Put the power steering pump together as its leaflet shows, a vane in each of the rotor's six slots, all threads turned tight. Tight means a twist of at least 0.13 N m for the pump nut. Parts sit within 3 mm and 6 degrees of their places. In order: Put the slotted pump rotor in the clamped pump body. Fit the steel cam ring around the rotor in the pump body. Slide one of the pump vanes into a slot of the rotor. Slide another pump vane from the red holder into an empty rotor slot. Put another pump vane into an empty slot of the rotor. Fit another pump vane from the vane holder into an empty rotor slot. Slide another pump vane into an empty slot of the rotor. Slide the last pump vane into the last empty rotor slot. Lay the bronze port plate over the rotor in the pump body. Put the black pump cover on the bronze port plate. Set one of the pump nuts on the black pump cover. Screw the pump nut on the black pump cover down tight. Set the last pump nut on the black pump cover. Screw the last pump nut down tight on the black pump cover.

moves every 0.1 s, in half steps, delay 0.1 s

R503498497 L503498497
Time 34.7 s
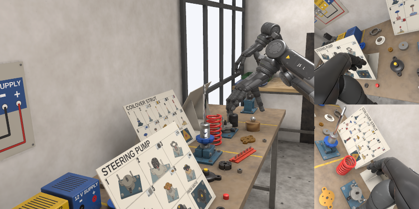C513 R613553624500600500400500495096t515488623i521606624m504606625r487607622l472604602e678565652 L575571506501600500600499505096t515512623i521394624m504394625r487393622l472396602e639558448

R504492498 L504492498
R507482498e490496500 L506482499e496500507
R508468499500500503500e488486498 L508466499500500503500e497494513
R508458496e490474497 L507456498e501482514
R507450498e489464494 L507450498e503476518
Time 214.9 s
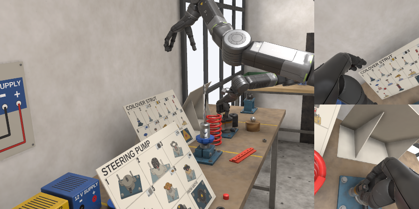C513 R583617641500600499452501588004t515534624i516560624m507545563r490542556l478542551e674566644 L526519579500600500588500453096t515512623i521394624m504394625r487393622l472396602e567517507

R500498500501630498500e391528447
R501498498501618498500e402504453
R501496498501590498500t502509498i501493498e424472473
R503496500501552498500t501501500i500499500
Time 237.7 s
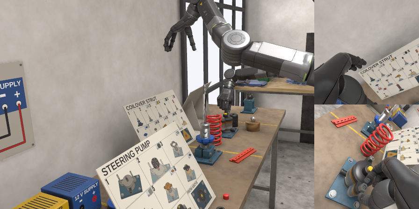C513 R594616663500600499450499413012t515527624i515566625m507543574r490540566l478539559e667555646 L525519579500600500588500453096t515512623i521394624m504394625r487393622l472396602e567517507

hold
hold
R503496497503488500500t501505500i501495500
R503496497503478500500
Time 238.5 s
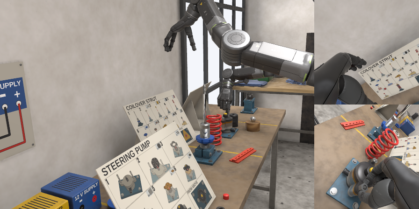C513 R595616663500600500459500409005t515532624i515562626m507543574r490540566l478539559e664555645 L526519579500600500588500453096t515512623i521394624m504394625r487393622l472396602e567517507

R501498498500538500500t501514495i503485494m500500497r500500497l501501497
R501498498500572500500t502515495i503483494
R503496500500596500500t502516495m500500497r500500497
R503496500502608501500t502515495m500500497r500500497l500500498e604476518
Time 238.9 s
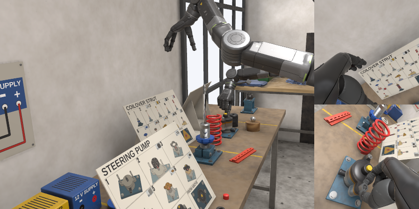C513 R595616663500600500433501426003t515534624i516560625m507543572r490540563l479540556e672555647 L526519579500600500588500453096t515512623i521394624m504394625r487393622l472396602e567517507

R501496498502602501500m500500497l500500498
R503496497500590503500m500500497r500500497l500501498
R501496498500580503500
R501496498500574500500i503483494m500500497r500501497l500501498
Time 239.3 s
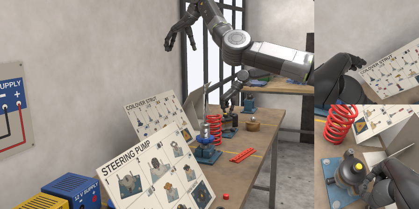C513 R595616663501600500402501481003t515534624i516561625m507544568r490540560l478541554e689550650 L526519579500600500588500453096t515512623i521394624m504394625r487393622l472396602e567517507

R501496498500572500500
R501496496500572500500i502483494m500500497r500501498l500501498e506478502
R501496496502572501500
R500496497502574501500
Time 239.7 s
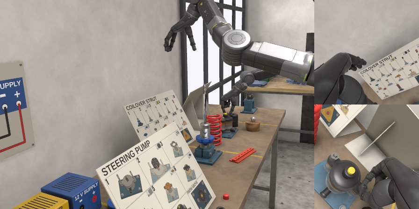C513 R595616663501600500404501528003t515534624i516561625m507544565r490541558l478542552e694547650 L526519579500600500588500453096t515512623i521394624m504394625r487393622l472396602e567517507

R500496497502584501500m500501498r500501499l500500499
R501496498500596500500
R500496500500608500500
R500496500500620500500r499501499e415518493
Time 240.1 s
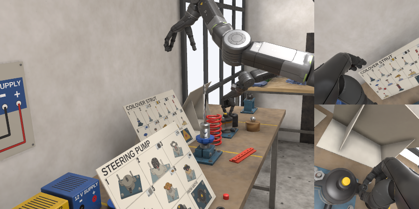C513 R595616663501600499435501576004t515534624i516560625m507545563r490542557l478542551e690548650 L526519579500600500588500453096t515512623i521394624m504394625r487393622l472396602e567517507

R498496499503630500500
R498496499503634500500e384520477
R500496497501628498500
R501496498500618500500
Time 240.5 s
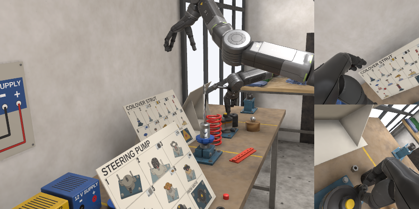C513 R595616663500600500514500599004t514533624i516559625m507545562r489543556l478542551e672552647 L526519579500600500588500453096t515512623i521394624m504394625r487393622l472396602e567517507

R501496498498588499500t502508498i501493498
R501496498498548499500t501500500i500499500
Rt501499500i500501500
R501496498500504500500t501499500i500501500
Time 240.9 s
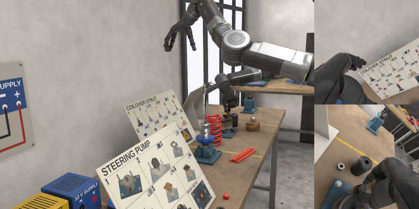C513 R595616663500600499560500580006t513531624i516560625m507545562r489543556l478542551e658556642 L526519579500600500588500453096t515512623i521394624m504394625r487393622l472396602e567517507

R500496497500482500500t501499500i500502500
R500498497500452500500t501498500i500503500e531484515
R500498497500416500500t501497500i500503500
R503498497500390500500t500498500i499503500m500500502r500499502l500499501
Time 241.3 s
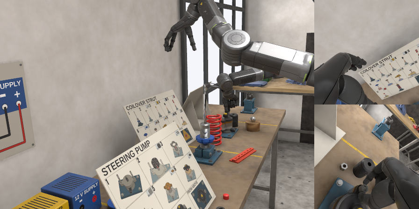C513 R595616663500600500536500593010t514529624i516563625m507545562r489543556l478542551e663553645 L525519579500600500588500453096t515512623i521394624m504394625r487393622l472396602e567517507

R503498497500374500500t500499500m500499505r500499504l501498504
R503498497500368500500i499502500m500499508l501497504e612476522
R501496496499370502500i500501500m499500505r500499506l501499505
R501496496499378502500m499500503
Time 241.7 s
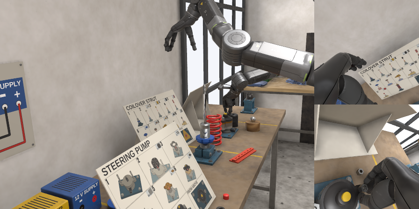C513 R595616663501600500463501593012t514528624i515566625m507543569r490541560l478539554e678551649 L526519579500600500588500453096t515512623i521394624m504394625r487393622l472396602e567517507

R501498496499388502500m500500502r500499505l500500503e564478504
R501498498500404503500m500500502l501499502
R500494500500418503500m500500502l500500502
R501496498499428502500m500500502
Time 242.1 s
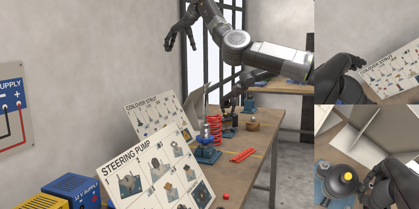C513 R595617663502600500412501547012t514527624i515566625m506543571r490540565l479539558e691546650 L526519579500600500588500453096t515512623i521394624m504394625r487393622l472396602e567517507

R500494500499430502500m500500502l500500501
R500496500499430502500m500500502
R500496500500430503500m500500502
R500496497500428503500
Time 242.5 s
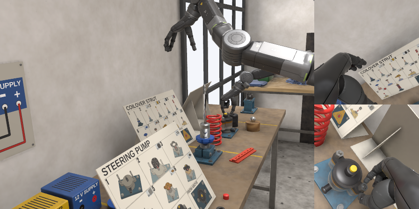C513 R595616663501600500400501502012t514527624i515566625m506543573r490540566l478539559e693546650 L526519579500600500588500453096t515512623i521394624m504394625r487393622l472396602e567517507

R498496496500422500500e463542495
R498496496500408500500e441560490
R501500496500396500500
R503498497499396502500
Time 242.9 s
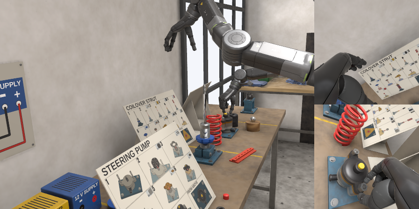C513 R595616663500600501419501442012t514527624i515566625m507543574r490540566l478539559e682556648 L526519579500600500588500453096t515512623i521394624m504394625r487393622l472396602e567517507

R501496496499412502500
R501494496500444500500
hold
hold
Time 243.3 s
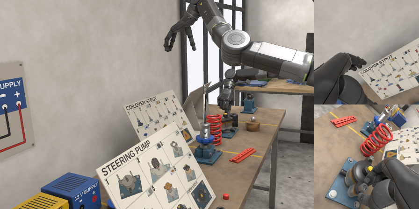C513 R595616663499600499449499414012t514527624i515566625m507543574r490540566l478539559e670557646 L525519579500600500588500453096t515512623i521394624m504394625r487393622l472396602e567517507

hold
hold
hold
R500498497500494500500t500503500i500497500
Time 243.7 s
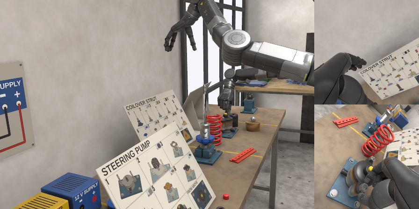C513 R595616663500600500449500414012t514527624i515566625m507543574r490540566l478539559e669557646 L526519579500600500588500453096t515512623i521394624m504394625r487393622l472396602e567517507

R500498497500492500500t500505500i500495500
Ri500495500
R500498497501500498500t501504500i501494500
R503498497501504498500t501500500i500498500
